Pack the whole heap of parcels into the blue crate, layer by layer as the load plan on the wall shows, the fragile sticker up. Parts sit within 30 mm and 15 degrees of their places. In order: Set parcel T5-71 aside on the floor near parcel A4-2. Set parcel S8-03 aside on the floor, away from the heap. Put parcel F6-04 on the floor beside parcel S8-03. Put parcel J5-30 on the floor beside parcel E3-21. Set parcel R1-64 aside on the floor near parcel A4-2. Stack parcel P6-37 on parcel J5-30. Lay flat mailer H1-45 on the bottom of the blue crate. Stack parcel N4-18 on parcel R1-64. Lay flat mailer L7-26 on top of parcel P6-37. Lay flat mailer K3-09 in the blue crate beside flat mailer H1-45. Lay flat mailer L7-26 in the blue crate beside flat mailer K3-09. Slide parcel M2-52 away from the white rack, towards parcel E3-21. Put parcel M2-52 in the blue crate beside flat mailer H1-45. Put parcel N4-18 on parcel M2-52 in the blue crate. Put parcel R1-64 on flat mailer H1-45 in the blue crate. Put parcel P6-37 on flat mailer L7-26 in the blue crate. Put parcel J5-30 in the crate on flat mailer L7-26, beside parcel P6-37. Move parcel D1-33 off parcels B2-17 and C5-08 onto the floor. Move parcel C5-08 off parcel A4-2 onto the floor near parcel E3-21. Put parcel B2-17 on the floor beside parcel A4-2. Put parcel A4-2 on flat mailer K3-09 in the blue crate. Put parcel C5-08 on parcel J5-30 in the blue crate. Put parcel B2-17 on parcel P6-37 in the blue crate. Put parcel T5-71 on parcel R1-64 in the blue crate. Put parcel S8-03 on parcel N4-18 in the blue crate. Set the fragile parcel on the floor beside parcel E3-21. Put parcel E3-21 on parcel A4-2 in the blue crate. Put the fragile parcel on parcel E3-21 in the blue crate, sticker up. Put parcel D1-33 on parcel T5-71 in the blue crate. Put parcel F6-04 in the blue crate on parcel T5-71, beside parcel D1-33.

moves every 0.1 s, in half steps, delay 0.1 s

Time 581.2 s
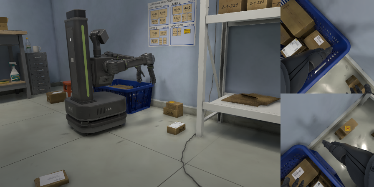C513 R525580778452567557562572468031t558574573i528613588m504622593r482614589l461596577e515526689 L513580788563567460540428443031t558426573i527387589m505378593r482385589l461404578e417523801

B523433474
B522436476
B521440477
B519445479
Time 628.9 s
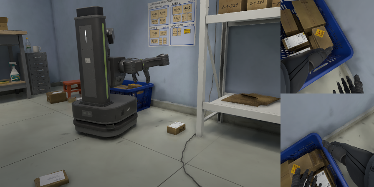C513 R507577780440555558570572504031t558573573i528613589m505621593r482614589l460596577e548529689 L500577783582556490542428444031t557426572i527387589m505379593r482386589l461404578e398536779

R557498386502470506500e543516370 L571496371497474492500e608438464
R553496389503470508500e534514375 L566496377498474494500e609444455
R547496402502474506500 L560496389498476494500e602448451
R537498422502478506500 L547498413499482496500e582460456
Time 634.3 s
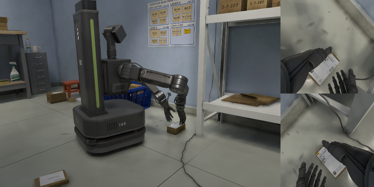C513 R569634638456551574565575486031t558573573i528613589m505621593r482614589l460596577e555554547 L567634640578551463519425437031t557426572i527387589m505379593r482386589l461404578e495560690

R500558500 L499558503e476568485
R500556500500502500500 L499556503e473568484
R500550500 L498550501l500499499e475562481
R498536501 L498538501r500501500l500500499
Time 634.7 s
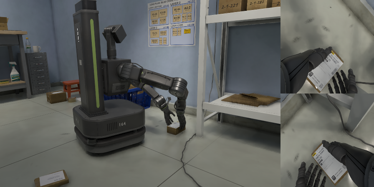C513 R569643638456551574565575487031t558573573i528613589m505621593r482614589l460596577e555558550 L567643640577551463519425437031t557426572i527387589m505379593r482385589l461404578e492570688

R498522501i499497502m500496503r501496503l501497503 L499524498i500502502m500502502r500502501l500501501
R497510503t500501500i500499501m500498502r500498502l501498502 L503512497i500501501m500501501r500501500l500501501
R494504506t498502499i499497503m500495504r501496504l501497503 L506504494i500501501m500501501r500503503l500502502e496516489
R492500507t497503499i499494505m500492506r501493505l501496503 L506500494t498499500i499503502m500504503r501506505l501503503e494518487
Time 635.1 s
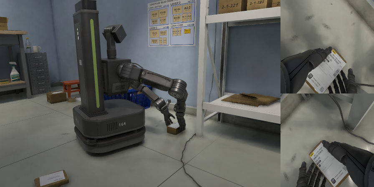C513 R569647638457551574565575486029t558573573i527611590m505619595r482612591l461594579e554561552 L567647639578551463519425437030t557426572i527388590m505380595r482387590l461405578e489576686

R492498507t499501500i499491506m500489507r501490507l502494504 L506498494t497497499i499506504m500507505r501509507l501505504e492518490
Rt498501499i499492505 Lt495497499i499507505m500509506r501509506l502505503
Rt499500500i499493504m500491505r501492505l502494503 Lt496497499i499509506m500509506r501510506
Rt502498500i499500500m500499501r500499501l500499500 Lt497498499i499509505m500510506l502505503
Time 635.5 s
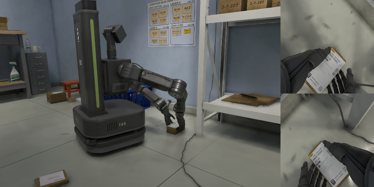C513 R568647639457552574565574485020t555576572i527605595m505613600r483607595l462589583e554561552 L568647639577552464520426436022t554424572i527392593m505385598r483391594l462408581e488578685

Rr500499500 L504496494499500496500t498498499i499507504m500508505l502506504
R492498507l500501500 Lt505504501i500501500m500501500r500501501l500501501
Ri500498501r500497501 Li500499500
Rr500496502
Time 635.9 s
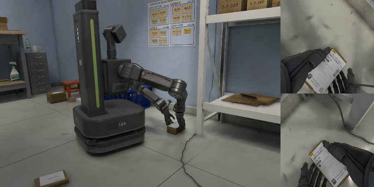C513 R568647639458552574566574485025t558574572i526607593m505615598r483609594l462591581e554561552 L568647639577552464520426436020t554424571i527395594m505387599r483393595l462410583e488578684

Ri500497502m500496502r500495503l500497502 Li499501501r500503501
Ri500497502 L505496496m500503502r500504502l500502501
R493486504i500496502m500495503r500495504l501497502 L505486496i499503502m500504503l500503502e496504501
R493470504i500496502r501494504l501497502 L505470496r501505503e496500508
R494444506m500495503 L503444497i500504502m500505503l501504502
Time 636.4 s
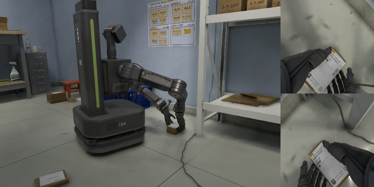C513 R568647639457552574565574485024t558574572i526606593m505614599r483608594l462591582e554561552 L568647639577552464520426436025t557427572i526393593m505385598r482392593l462409581e488578684

R494420506i500496503m500495503l501497502 L504420494m500505503r501506504
R494400506m500495503r500494503 L505398496m500505503l501504502
R494384506 L504384494i499503502m500505503
R492378507m500495503 L506376494i499503502r501506504l501504503e522430533
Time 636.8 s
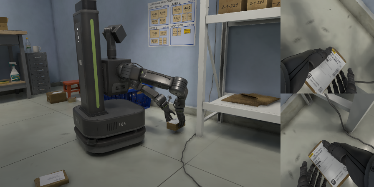C513 R568637639458553574566574485023t558574572i527605594m505613599r483607595l462590583e555556549 L568637639577552464520426436023t557427572i527394594m505386599r483393594l462410582e488575688

R492376507r501494504 L504374494m500505503e529410530
R492372507i499497502m500495503 L506370494i499504502e532392527
R491368505l500497502 L504364494m500505504r501506504e529382524
R492362507 L504360494i499504503e525372519
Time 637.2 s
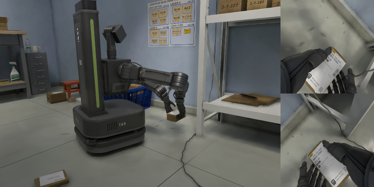C513 R569619639458553574566574484023t558574572i527605595m505613599r483607595l463590583e555548543 L568619639577552464520426436023t557427572i526395594m505387599r483393595l462410582e492563693

R490360508r500493504 L504358494r501507504e518368515
R490362508503496503500 L504362494497500497500m500506503e513368508
R488366508503494503500m499495504 L503366495497498497500i500503502e508366497
R484386514503486503500l501497502 L497386499497490497500l501504502e500374494
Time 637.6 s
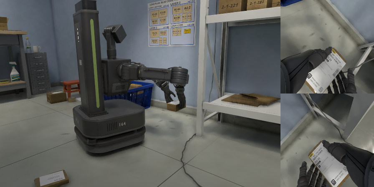C513 R569598639458553574566574484023t558574572i526606594m505613599r483606595l462590583e554540539 L568598639577553464520426436023t557427572i526395595m505387600r483394595l462410583e495543696

R477410520503478503500m500494504 L491408505497480497500e498394488
R472438529504466505500i500496502 L483438512496468495500e495410485
R468460536504458505500 L479460518496460495500l501504502e497428480
R465476541504452505500r501492504l501496501 L475474521498454494500r501507504e498436475
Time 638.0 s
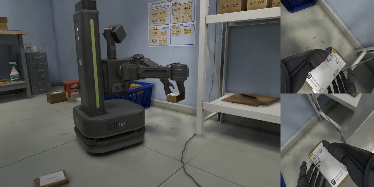C513 R567583640452553570567573490023t558574572i526606594m505613600r483606595l462590583e554535539 L566583641580553471526426437023t557427572i526395595m505387600r483394595l462411583e495526695

R462484544503448503500m500493503 L475482525499450496500e499446473
R462486544503448503500i500496502 L475484527499448496500e500456475
R460486545504446505500 L476486529498448494500r500508504l501503502e500470481
R460488543504446505500 L476486529498448494500m499506503
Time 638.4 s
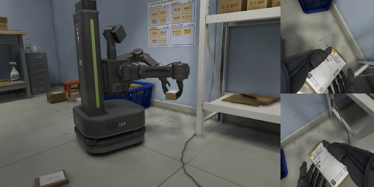C513 R563580645436553555567573507022t558574572i526605594m505612600r483606595l463589582e556534545 L561580645584553492541427445023t557427572i527395595m505387600r483394595l463411583e495516691

R458488546502446506500i499496502l501497502 L477486531498448494500i499504502
R458488546502448506500 L477486531498448494500e499480485
R458488546502448506500l501498502 L477486533498448494500e497468478
R458488546502448506500i499497503e509502577 L478486535500448494500e495458472
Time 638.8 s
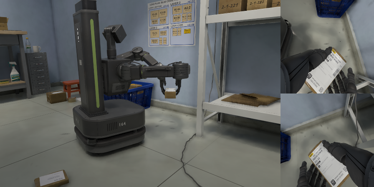C513 R558578651423553536563574525022t558574572i526605594m505612600r483606595l463588582e559535555 L557579651584553514554427458023t557427572i526395594m504388600r483394595l463411583e495513689

R458488546502446506500l500498502 L479486537500446494500m500506504e494458470
R458488546501446504500e503492585 L479486539501446496500e494460470
R458488544499448504500m500494504r501492505e500486587 L479486539501448496500e493462473
R458488544499448504500e496480588 L479486539501448496500r501508504e492464475
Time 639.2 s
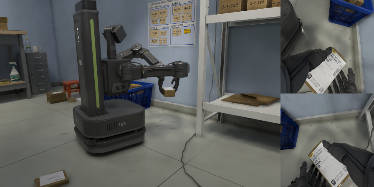C513 R554577657416553514554574541023t558574572i526605595m505612600r483606595l462589583e560535567 L552577656577553537563427474023t557427572i526395594m505387600r483394595l463411583e494507685

R459488541499452504500i500496502l501497502e491478587 L481486538502452493500l501502502e493470479
R463490536499460504500e491480573 L486488534502460493500e494476483
R470492525499470504500e491484556 L491490528502470493500e496484489
R477496514499480504500e493490536 L498492520503480495500m500507504e497490492
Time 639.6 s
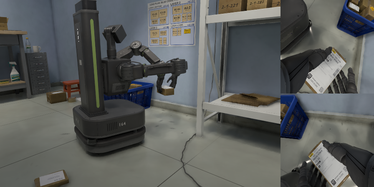C513 R549575663416553493542574553023t558574572i526605595m505612600r483606595l462589583e559531579 L548575662565553555567427491023t557427572i526395594m505387600r483394595l463411583e493502682

hold
L505498509r501507505l500503501
hold
Ri500496501l501497501 Lr501508505
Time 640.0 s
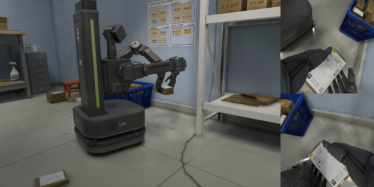C513 R548574665416553487538573557023t558574572i526605595m505612600r483606595l462589583e558529583 L547575664560553560568427496023t557427572i526395594m505387600r483394595l463411583e493501681

hold
hold
Ri499497502 B500503501
B501510503
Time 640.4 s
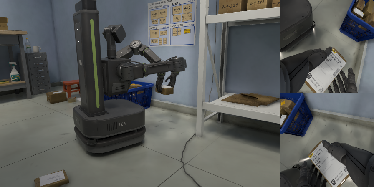C513 R548574665416553486537573557022t558574572i526604594m505612600r483606595l463589583e558529583 L546575664560553560568427496023t557427572i526395594m505387600r483394596l462411583e493501681

Ri499498502 B502518505
Rr501491504 Li499504503l501502501 B503526507
Rl500498502 B503534509
Ri500497502 Lr501508504 B503541511
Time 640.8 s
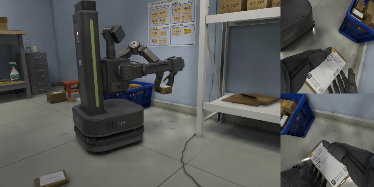C513 R544574672417553485537573558023t558574572i526605594m505612600r483606595l463589582e556529591 L543575671559553561568427497023t557427572i526395594m505387600r483394596l462411583e489501688

B503547513
Li499505502 B504553515
B505559517
Rr501492505 Ll500502502 B505564518
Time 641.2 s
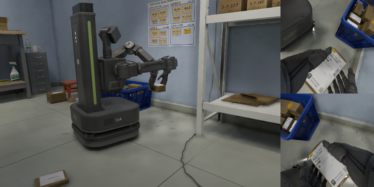C513 R533574693417553482535573559023t558574572i526605595m505613600r483606595l462589583e547529612 L531575692557553563568427500023t557427572i526395595m505387600r483394595l463411583e477501706

Lm499507503r500508504 B505567519
B505570519
Rr501491505l501497501 B506572520
B506574520
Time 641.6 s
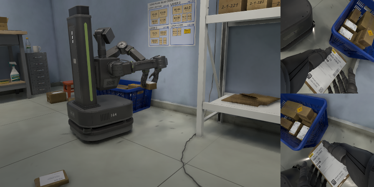C513 R515574722418553478531573561023t558574572i526605595m505613600r483606595l462590583e534529642 L514575721553553566568427503022t557427572i526395594m505388600r483394595l462411583e458501733

Ri500498502 Li500504503 B506574521
B505574521
Lm500506504l501501501 B505572520
B505570519
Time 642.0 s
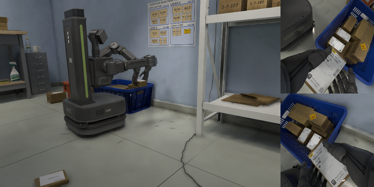C513 R493574754420553473528573562023t558574572i526605595m505613600r483606595l462589582e517529675 L492575753549553569568427507022t557427572i526395594m504388600r483395595l462411583e436501761

Ri500497501l501497502 L504496507503500495500r501508504l501502500 B506567519
B505564518
Lm500507504 B505559517
Ll500501501 B504554515
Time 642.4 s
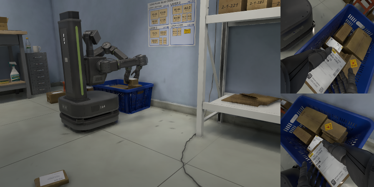C513 R472575782421553469524573564023t558574572i526605595m505613600r483606595l463589583e500529705 L471575781546553571567427511022t557427572i527395595m505388600r483395595l463411583e414501786

Rr501491505 L506498506 B504548513
Rl500498502 B503541511
B503534510
B503527508
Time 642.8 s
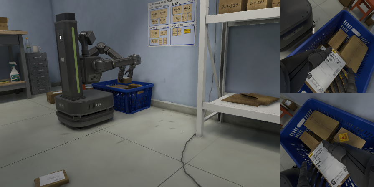C513 R455574801423553465522573565023t558574572i526605594m505613600r483606595l463589583e486529725 L454575800543553573567427514022t557427572i527395595m505388600r483394595l463411583e398501803

Rm501493503 B502519505
Li499504502 B501511503
hold
Rl501498501 Lr500507505l500502501
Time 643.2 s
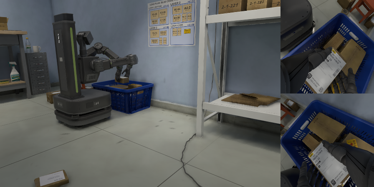C513 R448574809423553464521573565022t558574572i526605594m505612600r483606596l462589583e481529734 L447575808542553574566427515022t557427572i527395595m505388600r483394595l463411583e390501810

hold
Rm500494504
Lm499507504
Rm500494504
Rr501490505 Li499504503r501508504
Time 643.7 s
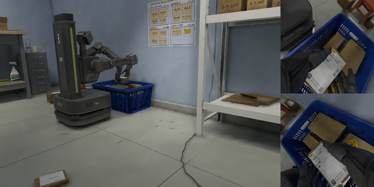C513 R448574809423553464520573565022t558574572i526605595m505612600r483606596l462589583e480529734 L447575808541553574566427515022t557427572i526395594m505388600r483394596l462411583e390501810

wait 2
R499498504500506500500l500498501 L499498504500506500500r500508504
R499500511500512500500e498492501 L499500511500512500500
R500500519500524500500e496482501 L499500523500524500500e480504530
R501500527499534503500m500496502r501493504e496480501 L501500535501534497500m500505503r501506503l500499500e470500537
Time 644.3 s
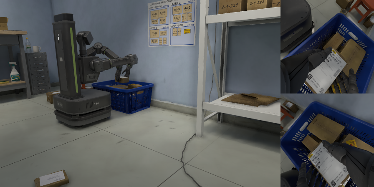C513 R448575811423554467523573565021t558574572i526603595m505610601r483604597l462588583e481529734 L447575809543554572568428513021t557427572i526396596m504389601r483396597l462412583e390501811

R501500534499542503500i499500500m500497502l501499500 L501500546501544497500i499502501m500504503e463484534
R501502540499548503500i500501499r502494503l501500499 L501500552501548496500r501505502l500499499e456476532
R499502542499552503500i500502499m501498501r502494503e499498503 L502500556501552497500m500503502r501504502
R498502545499554503500m501498501r502495503 L502500556501552497500i500501500
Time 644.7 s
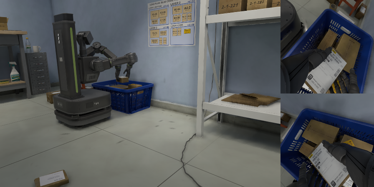C513 R449575817417554485537573558021t558574572i526604595m504610601r483604597l463588583e480525734 L447575815558554561569428499021t557427572i526396596m505389602r483397597l462411583e385499816

R496502546499554503500r501495503 L502502556501554497500m500503501r500503502
R496500546501554502500m500499501l500499501 L502500556501554497500r500503502e438520567
R497500547501554502500r501495503 L503500558501554496500m499503501r500502501e433526569
R496500550501554502500l500499501 L503502558501554496500
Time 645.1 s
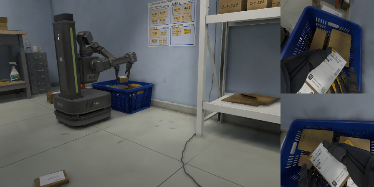C513 R450576824416554508552573545022t558574572i526605595m505611601r483605596l463589582e480524734 L448576823573554542566428479022t557427572i526395594m505388600r483396596l462411582e377498823

R496502550501554502500m501499500l500499501 L501502559501554496500m499503502
R494502551501554502500r501495502 L501500561501554497500
R494500551501552502500 L503500560501554497500r500503502
R494500553501552502500l500498502 L503500560499554498500i499503502r500502502
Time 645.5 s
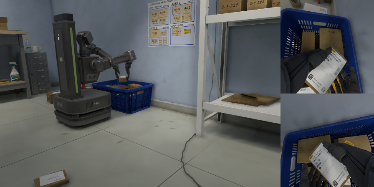C513 R450576833422554531562573529022t558574572i526605595m505611600r483605596l462590582e477521737 L448576831582554520557427462023t557427572i527394594m505387600r483395596l462411582e366502832

R495500554503554501500m500499500r502495503 L503502560499554498500
R495500554503554501500m500499500 L503502560499554498500
R496500556503554501500 L506500561501554496500i499504503
R496500556503554501500m500500501l501497502e456488551 L506500561499554496500
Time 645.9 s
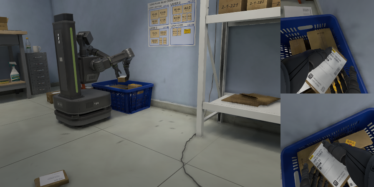C513 R450577841434555551568573511022t558574572i526605595m505612600r482606595l461591582e472516743 L449577840584554497545428448024t557427572i526394593m505387600r483394596l462411582e357506838

R496500558503554501500l501496502e458500550 L507500559499552496500m499505503
R496504556503552501500l502496503e462514549 L506504557499550496500i499505504r499504501
R495520548503544501500r503494504e469530546 L505522547499542496500i499506504
R494542540503534503500l502495503e479548539 L506542536499534496500m499506503
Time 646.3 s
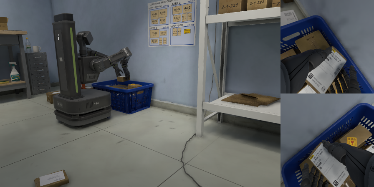C513 R451577850450555567569572492023t558574572i526605595m505613600r482606595l461591582e466514750 L449578849580554474529427438024t557427572i527393594m505387599r483394595l462411582e351512842

R494564525e491562530 L504564520
R495578516505512503500r503493504 L504576507499512498500i498507504
R495576510l502495503 L504576499
R496566506 L503566495m499506504
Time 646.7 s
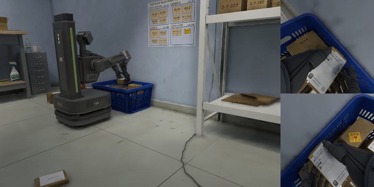C513 R451587854458555572567573484023t558574572i526605595m505613600r483606595l462590582e464522755 L449587853577554466521428434023t557427572i527394594m505387599r483394595l462411582e350519845

R495552504l502494503 L502554493i498507504
R495540504e498538507 L504542492r500503503e515520501
R495526504503500501500l502494503 L504528492i498508504m499507504
hold
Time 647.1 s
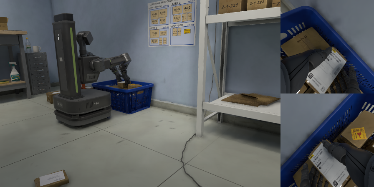C513 R451595854459555573567573484023t558574572i526605595m505612600r483606596l462589582e464527756 L449595853577554465521428434023t557427572i527394594m505387600r483394595l462411582e352523845

Rm500499500l503495504
hold
Lm498506503
hold
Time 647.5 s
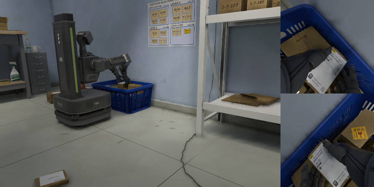C513 R451597854459555573567572483023t558574572i526605595m505612600r483606596l462590583e464529756 L449597853577554465521428434023t557427572i527395594m505388600r483394596l462411582e353524845

Ri501503498m500503498r501498502l502497502 Li498503502m498502501r499499499l499497498
R497498503m500504497r501498501 Lm498501501
R499498503i501503498m500504497r501499501l501499501 L502498493i498502501m499500500r499498498
R502498499i500504497m500505497r501502499l501501500 L499498496i499500500m499498499r499496496l499497498
R503496497i500502498m500502499l501500500 Li499501501r499497497l500498499
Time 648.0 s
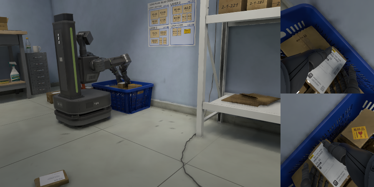C513 R451597854459555573567573484026t558574572i527608593m505616597r483607595l462591582e464529756 L450597853577554465521428434025t557427572i526393593m504386599r483392594l462408581e353524845

R504496494i500504496m500504497r500505496l500502498 L497498499i500497498m499495496r499494495l499496497
R504496494r499505495l499503497 L496496501i501496497m501495496r500496497
R505490496r498505496l498504497 L496490501i501496497m501495496
R503478497l499503498 L498478501i501497497
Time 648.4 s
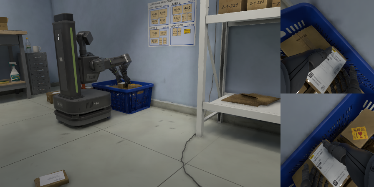C513 R452596853458554573566573484030t558574572i527612589m505620594r483612591l462593580e465529756 L449597852577553465521427435028t557427572i526390591m504381595r481387589l461404578e353524845

R501456497l499501499 L500456500
R499434498 L500434500i501499499
R499418498 L500418500
R499410498 L499410496
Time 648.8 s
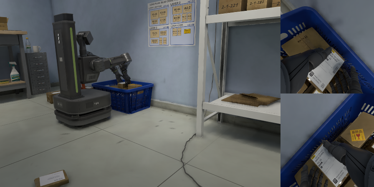C513 R452592853459554574566573484031t558574572i527613588m505621594r482615589l461596578e465526755 L449592853577553465521427435031t557427572i527387588m504379593r482386589l460404577e351522845

R504414486500498500500 L501414485498498501500
R508424468498494501500 L506426466498496501500e500456487
R518448435497488503500 L514448434497490503500
R526470403493482504500 L520470403496484506500
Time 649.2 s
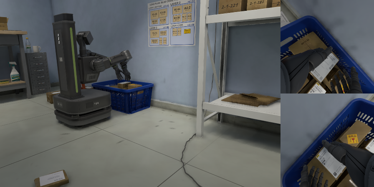C513 R453579852458554573567573485031t558574572i527613588m505621594r482615589l461596578e467520751 L449579851577553465521427436031t557427572i528387588m504379593r482386589l460404577e349516844

R533486377491478505500 L526486375494478508500
R536494361491476505500 L529494360492476509500
R538498354489474504500e563494373 L529496353492474509500
R537500353489472504500e554500372 L528498351492474507500
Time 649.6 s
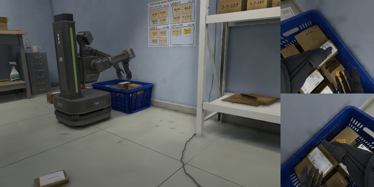C513 R457575835450555567566574488031t558574572i527613588m505621594r482615589l461596578e476516737 L453575835578555471530426440031t557427572i528387588m504378593r482386589l460404577e356508840

R537498353487472504500e545502369 L527498349492474507500
R537500353487472504500 L526500350490474508500e590480440
R537500353487472504500 L526498350490474508500e588494441
R535500353489472504500 L526498350490474508500e588500437
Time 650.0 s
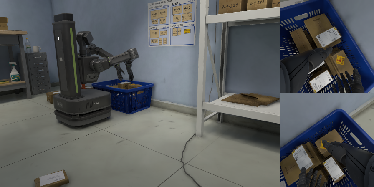C513 R462575813441558556566575493031t558574572i527613588m505621594r482615589l461596578e484516717 L457575812580557480541425448031t557427572i528387588m504379593r482386589l460404577e369502831

R535500353488472502500 L526498350490474508500
R534500356488472502500 L526498350489474506500
R533500360488472502500 L524500353489476506500e586526429
R531500367488474502500 L523500361491476505500e580548442
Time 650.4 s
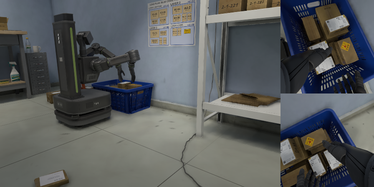C513 R468575790433560544566575498031t558574572i527613588m505621594r482615589l460596578e487519696 L461575790579560489551425459031t557427572i528387588m504378593r482386589l460404577e382502820

R524500391490478501500 L517500387492482503500e567564461
R519502418492484501500 L512498416494486502500e548556473
R511502450494490500500 L507498451e529540486
hold
